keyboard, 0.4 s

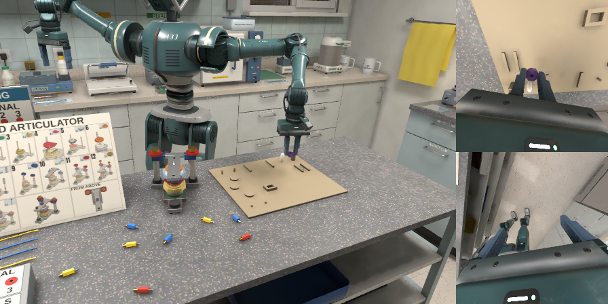R -649 259 1294, 0 100 0, -92 0 40, 110. L 250 513 1105, 1 100 0, -99 1 -12, 24. Base. Camera 600, 1 43 90, 100 -3 0

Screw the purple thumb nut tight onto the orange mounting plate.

L> a91 r34 s44 q20 x24
